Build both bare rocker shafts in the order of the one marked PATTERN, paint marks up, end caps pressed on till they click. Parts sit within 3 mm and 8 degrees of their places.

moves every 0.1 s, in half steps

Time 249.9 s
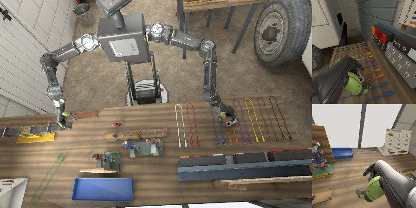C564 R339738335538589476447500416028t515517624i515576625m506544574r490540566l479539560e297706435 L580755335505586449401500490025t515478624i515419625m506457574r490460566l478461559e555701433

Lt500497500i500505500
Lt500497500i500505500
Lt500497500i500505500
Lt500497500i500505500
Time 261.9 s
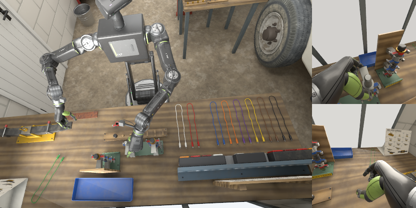C564 R339738335538589476447500416028t515517624i515576625m506544574r490540566l479539560e297706435 L432740296448586498495500600052t515497625i515405627m506455562r490457556l478458551e500703386

Lt499499500
hold
L503498503t499503500i499498499
L506488503i499497499
L513476504
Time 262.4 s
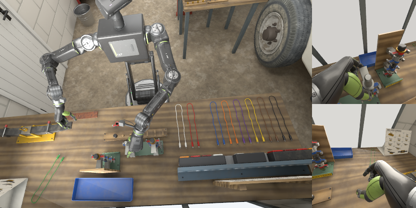C564 R339738335538589476447500416028t515517624i515576625m506544574r490540566l479539560e297706435 L433739296448586498495500600055t514499625i515404627m506455562r490457556l478458551e500703386

L528464505i500496499
L541460510t500506500m500501503r500501502l500501501
L543458531499496499500t501507500m500501506r500503504l500500503e551476514
L534460556500492497500t501495500i500501499m500501511r500502510l501503508
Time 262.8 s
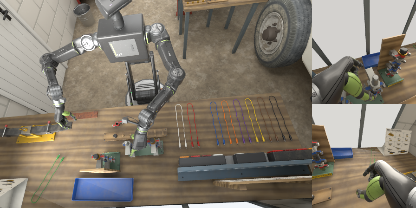C564 R339738335539589476447500415028t515517624i515576625m506544574r490540566l479539560e297706435 L440732299449586497494500600061t514505625i515402626m506456565r490459558l478459552e508699388

L512482579501490499500t501489500i500508500m500501509
L487510593501488499500i500507499
L464530594501488499500t500492499
L451542587503488497500t500491500i500506499
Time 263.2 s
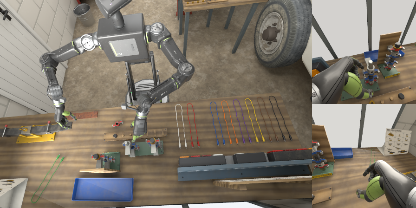C564 R339738335538589476447500416028t515517624i515576625m506544574r490540566l479539560e297706436 L438732317451587492485501599045t515493625i515410626m506457574r490459566l479461559e519700393

L446554578503490497500t500497500i500511500
L443558570501492499500t500497500i500505500e474528492
L440562564501490499500t500498500i500505500
L440560559501490499500
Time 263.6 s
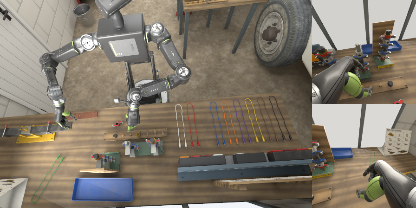C564 R339738335538589476446500416028t515517624i515576625m506544574r490540566l479539560e297706435 L426745332453588489477500597036t515488625i515418625m506457574r490459566l479461559e515706391

L437566556501490499500t500499500
L437568550500490497500t500492499i500509499m500500498r500500498l500499499
L438568546500490497500t500498500i500504500m500499500r500501500l500499500e432542492
L438570540500490497500t500501500i500499500r500500501l500500501e429540495
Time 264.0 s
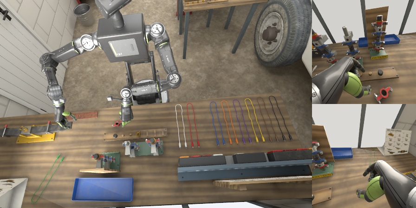C564 R339738335538589476446500416028t515517624i515576625m506544574r490540566l479539560e297706435 L412760343455588486469500595027t515483624i515425625m506457573r490460565l479461559e501717390

L441566534500492497500t500503500m500500501r500500501e429542501
L447560529501492499500i500497500e432540506
L459546522501492499500e445530508
L472532514e459522507
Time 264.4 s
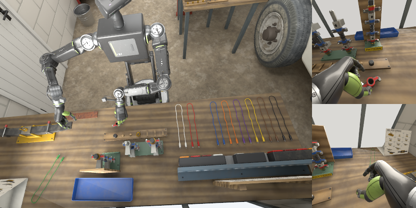C564 R339738335538589476446500416028t515517624i515576625m506544574r490540566l479539560e297706435 L400773349458589483463500593032t515486624i515421625m506456574r490460566l478461560e487725390

L486516509500498500500e477510503
hold
L501498501
hold
L501500501t500496500i500504500
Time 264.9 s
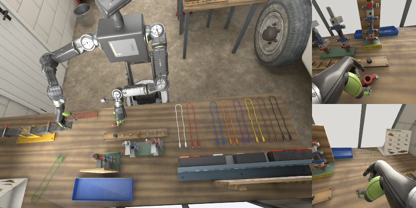C564 R339738335538589476447500415028t515517624i515576625m506544574r490540566l479539560e297706435 L398776349458589483462500593032t515486624i515421625m506456574r490460566l478461560e485726391

L501516493t500494500i500505500l500500499
L500534486t500496500i500503500l501500500
L500538492t500494499i500505499r500500499l501500499
L501534499t500497500i500505500r499500500l501500500
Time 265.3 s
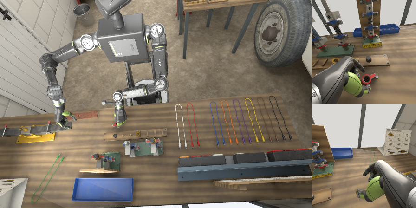C564 R339738335538589476446500416028t515517624i515576625m506544574r490540566l479539560e297706435 L397782347458589483462500593024t515480624i515426625m506456574r490460566l479461559e483729392

L501522501t500497500r500500501
L501510504t500497501i500503501r500500501
L500502503t500497500i500505500
L501500501t500496500i500506500
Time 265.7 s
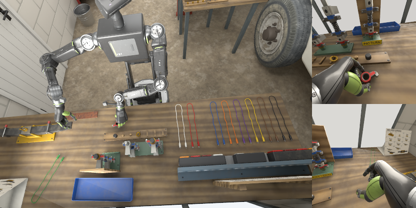C564 R339738335538589476447500416028t515517624i515576625m506544574r490540566l479539560e297706435 L397786347458589483462500593018t515476624i515431626m506457574r490460566l479461559e483731393

Lt500495500i500506500
Lt500496499i500504499r500500499
Lt500490498i501510497m500500498r500500497l500500498
Lt501484496i502516495m500500497l500500497
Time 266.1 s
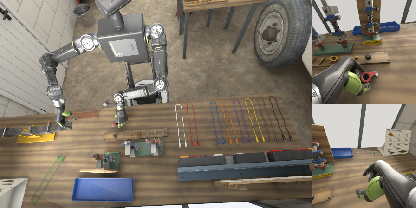C564 R339738335538589476446500416028t515517624i515576625m506544574r490540566l479539560e297706435 L397786347458589483462500593015t515475624i515433625m506456573r490460565l479461558e483731393

L501494501t501483496i502517495m500500497r500500497
L501482501500502500500t501482495i503517495m500500497r500500497l501500497e501488493
L503464500499504501500m500500497r500500497e506478489
L508442494499508501500i503517495m500500497r500500497l501499498e518468484
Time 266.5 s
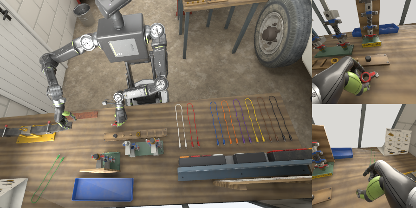C564 R339738335539589476447500416028t515517624i515576625m506544574r490540566l479539560e297706435 L397781347457589484464500593014t514474624i516434625m506456569r490460561l479461555e484729392

L517422486500514500500m500500497r500500497l500500498e530458481
L529410476500518500500e545446480
L541408470500520500500t503483495m500500497r500499497l500500498e554440483
L549412464500520500500e561442490
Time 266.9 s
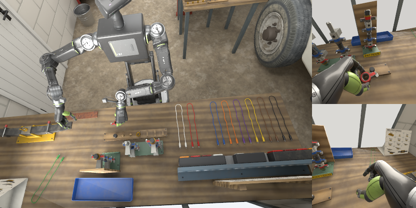C564 R339738335539589476447500415028t515517624i515576625m506544574r490540566l479539560e297706435 L404762341456589490477500597014t515474624i516434625m506456566r490460558l479461553e494718388

L555414459500520500500m500500497l500499499e561442495
L560418456500520500500e558446501
L562420451499520501500m500499498r499499499l500499499e557448505
L562426449499518501500
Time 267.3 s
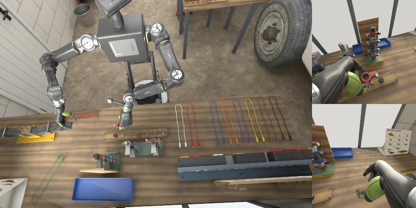C564 R339738335539589476447500415028t515517624i515576625m506544574r490540566l479539560e297706435 L417745331455589496492500600014t515474624i516434625m506456563r490459557l478459551e507706388

L563428447500518500500
L562428446500518500500r500498499l500499499
L562430443500516500500
L558434444499514501500
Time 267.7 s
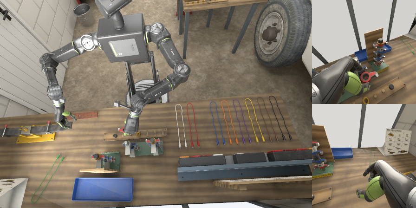C564 R339738335538589476447500416028t515517624i515576625m506544574r490540566l479539560e297706435 L430730318455589502505500600014t515474624i516434625m506455563r490457556l478458550e514697390

L553440449499514501500
L541454461500510500500
L527466473499506499500
L514482489499504499500
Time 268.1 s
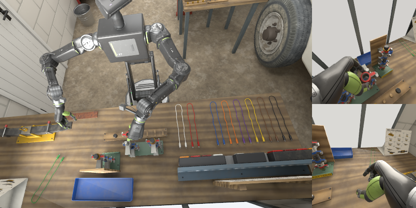C564 R339738335538589476446500416028t515517624i515576625m506544574r490540566l479539560e297706436 L438722310455589505512500599014t515474624i516434625m506455563r490457556l478458550e513693389

hold
hold
L487500479499494501500
L473504456500490500500
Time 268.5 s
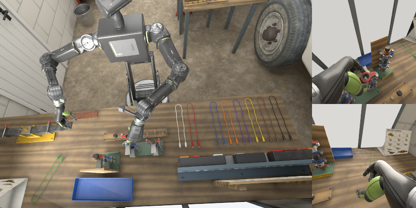C564 R339738335538589476446500416028t515517624i515576625m506544574r490540566l479539560e297706436 L436722306454589504510500600014t515474624i516434625m506455563r490457556l478458550e511693388

L473506459500490500500
L484504473e465490488
L494506489e480494495
L503504500e491504497
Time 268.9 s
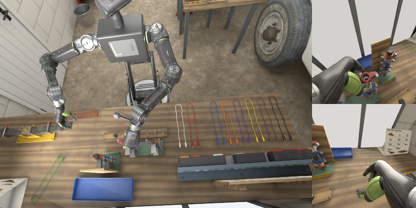C564 R339738335539589476447500416028t515517624i515576625m506544574r490540566l479539560e297706435 L432724301455589503507500600014t515474624i516434625m506455563r490457556l478458550e502692385

L506508503
L503512503
L500516503t504483496
L500518503
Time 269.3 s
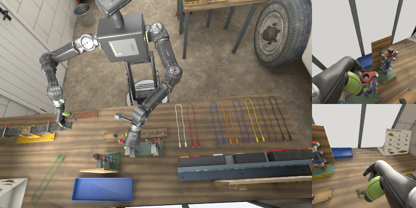C564 R339738335538589476447500416028t515517624i515576625m506544574r490540566l479539560e297706436 L432727301455589503507500600015t516474624i516434625m506455563r490457556l478458550e502694385

L500530503
L503542503t502486497i501513497
L503532503t500495499i500504499
L501512501t499501500i500499500
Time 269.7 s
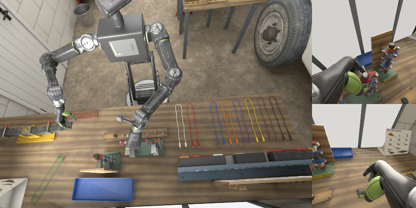C564 R339738335538589476447500416028t515517624i515576625m506544574r490540566l479539560e297706436 L432734301454589503507500600016t516475625i515433626m506455563r490457556l478458550e503698386

Lt500503500i501497500
Lt500505500i501495500
L503500503t499507500i500492500m500501505r500502504l501502502
Lt499504500i499494500m500502507r500501504l501502505
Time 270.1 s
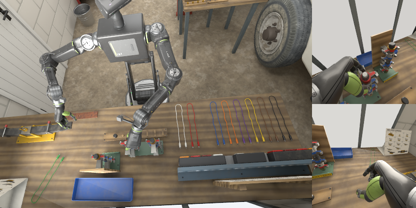C564 R339738335538589476446500416028t515517624i515576625m506544574r490540566l479539560e297706436 L432735301454589503507500600025t516481625i516426626m506456565r490458558l478460552e502698386

Li499497500m500502508r500502507l500501504
Lt500503500i500496500m500500506r500500504l500501506
L506486503t500503500i500497500m500499504r500500503
L511474503m500499503r500500502l501500504
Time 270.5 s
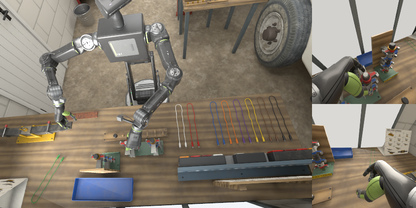C564 R339738335538589476447500416028t515517624i515576625m506544574r490540566l479539560e297706436 L433733301454589503507500600030t515484625i515422626m506457573r490459563l478461558e503698386

L527464501r500500502
L542462502500498500500t500502500i500499500
L554466517500486500500r500501501
Re500502500 L555474532500472500500t500501500i500499500r500501501e561478524
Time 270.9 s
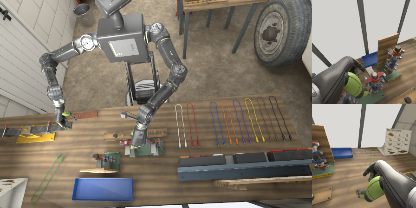C564 R339738335539589476447500415028t515517624i515576625m506544574r490540566l479539560e297706436 L442726303455589499499500600032t515486625i515421626m506456574r490459565l479461560e509694388

L548492548500466500500e564480526
Re503510497 L536510555501464501500r500500501e553494526
L522530561503464500500
L509544562501464499500
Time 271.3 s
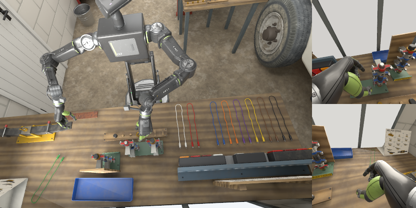C564 R339738335538589476446500416028t515517624i515576625m506544574r490540566l479539560e297706436 L449730314457589487471501596032t515486625i515421626m506456574r490460566l479460560e522692394

L499566561501464501500
L492572557501464501500
L485582552501462499500
L478588545500462500500e462546485
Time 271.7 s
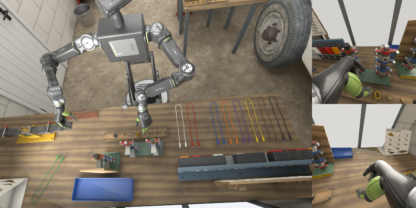C564 R339738335538589476446500416028t515517624i515576625m506544574r490540566l479539560e297706435 L447747325462589475446501584032t515486625i515421626m506456574r490460566l479460560e521701394

L471594536500464500500e446550481
L468596524500466500500e436558482
L468592513501468501500e432558486
L472582506501472501500
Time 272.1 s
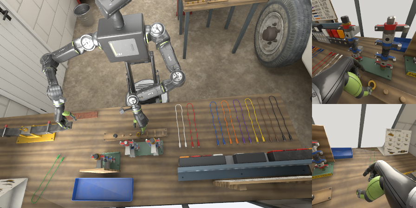C564 R339738335538589476446500416028t515517624i515576625m506544574r490540566l479539560e297707435 L440767329469589466426500568032t515486625i515421626m506456574r490460566l479460560e509713391

L479562502500480500500
L484544502500486500500
L493522501500492500500
hold
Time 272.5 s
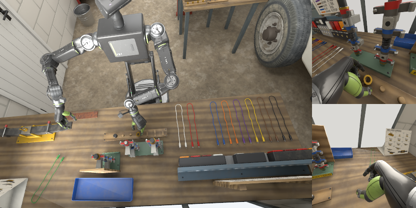C564 R339738335538589476446500416028t515517624i515576625m506544574r490540566l479539560e297707435 L437776329472589464421500561032t515486625i515421626m506456574r490460566l479460560e500720390

hold
L477508514
L455518523e455514495
Re499494499 L465524519e463512497
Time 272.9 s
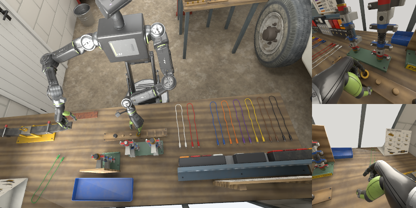C564 R339738335538589476447500415028t515517624i515576625m506544574r490540566l479539560e297707435 L431778331472589464421500561032t515486625i515421626m506456574r490460566l479460560e496722390

L489524509
L503518503
L506508503500500500500
L509500503
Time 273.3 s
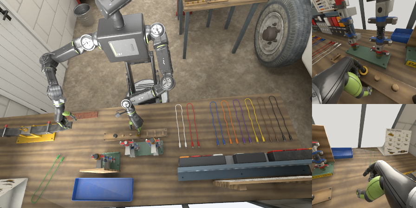C564 R339738335538589476447500416028t515517624i515576625m506544574r490540566l479539560e297706435 L431782332472589464421500561032t515486625i515421626m506456574r490460566l479460560e494724391

L511498503
L513498501
L514498503
L514498503i499496500
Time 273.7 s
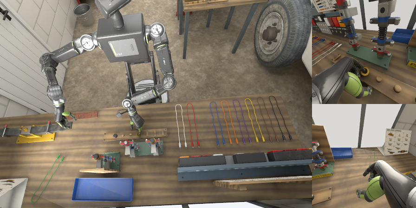C564 R339738335539589476446500416028t515517624i515576625m506544574r490540566l479539560e297706435 L432782332472589464421500561030t515486625i516424625m506456574r490460566l479460560e496723391

L516498501
L510492501i499495500
L506484500
L520476489i500499500
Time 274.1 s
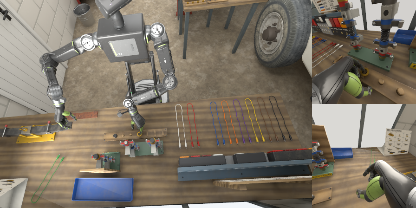C564 R339738335538589476447500415028t515517624i515576625m506544574r490540566l479539560e297706435 L435780331472589464421500561033t515486625i515419625m506456574r490460566l479460560e498723391

L537476477i500501500
L530484481
hold
Li500501500
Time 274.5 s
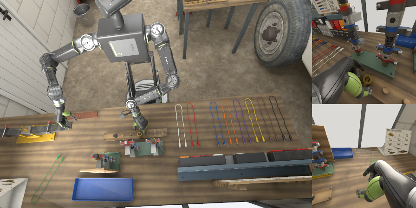C564 R339738335538589476447500415028t515517624i515576625m506544574r490540566l479539560e297706435 L439777328472589464421500561033t515486625i515420625m506456574r490460566l479460560e501721391

hold
L501498501t500496500i500505500
L503508497t500495500m500500499r500500499e494496497
L504518493t500497500m499500500r500501500
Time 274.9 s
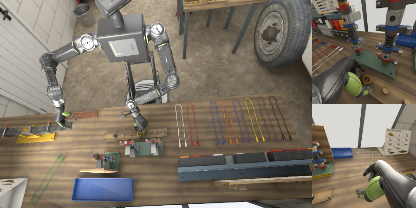C564 R339738335538589476446500416028t515517624i515576625m506544574r490540566l479539560e297706435 L439779327472589464421500561027t515482625i515424626m506456574r490460566l479460560e501720391

L503522494t500496499i500504499r500500499
L501524501t500496500i500505500m500500501r500500501
L500516503t500496500i500505500
L501508501t500497500
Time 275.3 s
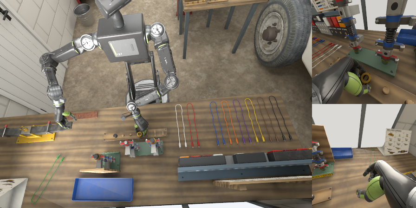C564 R339738335538589476447500416028t515517624i515576625m506544574r490540566l479539560e297706435 L439783327472589464421500561020t515478624i515429625m506457574r490460566l479460560e500723392

Lt500496500i500505500
Lt500496500i500505500
Lt500499500i500501500
Lt500497499i501504499m500500499r500500499
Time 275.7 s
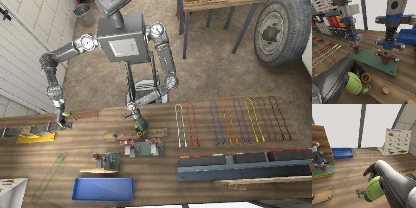C564 R339738335538589476447500416028t515517624i515576625m506544574r490540566l479539560e297706435 L439784327472589464421500561018t515477625i515431626m506457575r490460567l479460560e500723392

L503494503t500492498i501508498m500500497r500500497l500500498
L501482501t500490498i501510498
L500466500i501510498m500500497r500500497l501500497
L497444500t501490498m500500497r500500497
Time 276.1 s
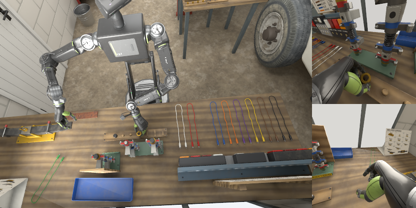C564 R339738335538589476447500416028t515517624i515576625m506544574r490540566l479539560e297706435 L439779327473589464421500561016t515476624i516432625m506456571r490460563l479460557e500721391

L493424499m500500497r500500497l501500498e501462484
L491406494m500500497r500500497l500500498e498450482
L490398490e494450483
L489392486m500500497r500500497l500500498e491446483
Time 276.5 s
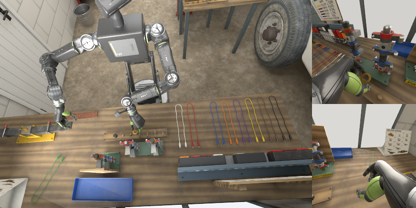C564 R339738335538589476447500416028t515517624i515576625m506544574r490540566l479539560e297706435 L437758325472589464421500561016t515476624i516432625m506456568r490460560l479460555e501712388

L490396482
L490398470m500500497r500499498l500499498
L491402463
L491410458e466446486
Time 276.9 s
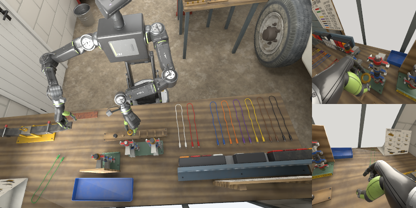C564 R339738335538589476446500416028t515517624i515576625m506544574r490540566l479539560e297706435 L434737317473589464421500561016t515476624i516432625m506456564r490459558l479459553e497701385

L491424455m500499498r499499499l500499498
L493440462
L496458473
L500478486r500499499
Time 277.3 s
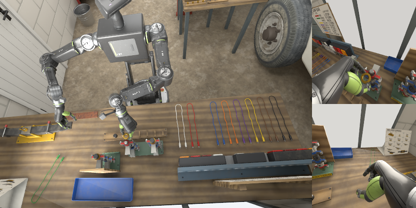C564 R339738335538589476447500416028t515517624i515576625m506544574r490540566l479539560e297706435 L432725309473589464421500561017t515476624i516432625m506455563r490459557l478459551e491693383

hold
L503498503
hold
L503500500
L501500482
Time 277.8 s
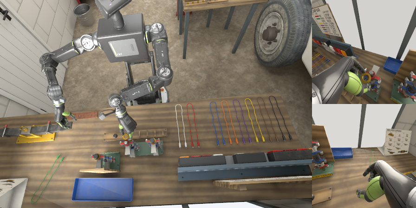C564 R339738335538589476447500415028t515517624i515576625m506544574r490540566l479539560e297706435 L432725309473589464421500561017t515476624i516432625m506455563r490458556l478459551e490693383

L501500465
L501500467
L501502479
L503504491
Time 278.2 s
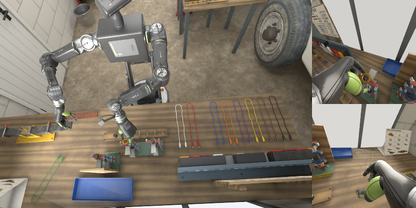C564 R339738335538589476446500416028t515517624i515576625m506544574r490540566l479539560e297706435 L432726302473589464421500561017t515476624i516432625m506455563r490458556l478459551e486693383

L503506500
L504506501
L503504503
hold
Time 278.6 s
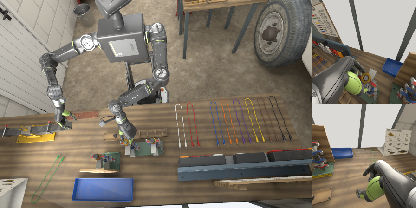C564 R339738335538589476447500416028t515517624i515576625m506544574r490540566l479539560e297706435 L432728302472589464421500561017t515476624i516432625m506455563r490458556l478459551e485694383

hold
hold
hold
L503498503
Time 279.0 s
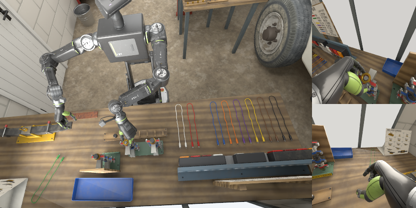C564 R339738335538589476446500416028t515517624i515576625m506544574r490540566l479539560e297706435 L432728302473589464421500561017t515476624i516432625m506455563r490458556l478459551e485694383

L503500503
L503502503
L501506501
L501510501t501493499i501507499r500499500
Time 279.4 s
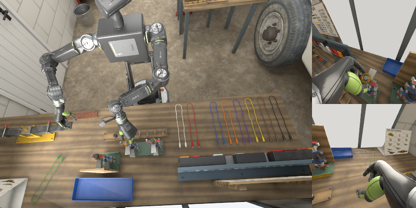C564 R339738335538589476447500416028t515517624i515576625m506544574r490540566l479539560e297706435 L432729302473589464421500561017t516476624i516432625m506455563r490458556l478459551e485694383

L503508503t500497500i500502500
L503504503t500501500i500499500r500501500
Lt500503500i500497500r500501500
Lt500505500i500495500
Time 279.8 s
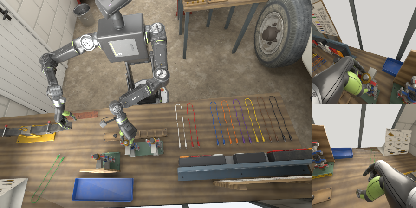C564 R339738335538589476447500416028t515517624i515576625m506544574r490540566l479539560e297706435 L432730301473589464421500561020t516478624i515431626m506455563r490458556l478459551e486695383

Lt500505500i500494500m500501505r500500503l500500503
Lt500503500m500502507r500501504l500501503
Lm500502507r500501507l501502506
L503492506m500500506l500501503
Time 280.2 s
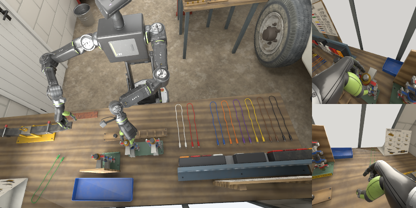C564 R339738335538589476447500416028t515517624i515576625m506544574r490540566l479539560e297706435 L432730301473589464421500561026t515482624i515425626m506457569r490459561l478460554e486695383

L506480508m500499505r500501504
L513470515r500500502l500500502e514480500
L523466528r500500502
L526468545500508500500i500499500
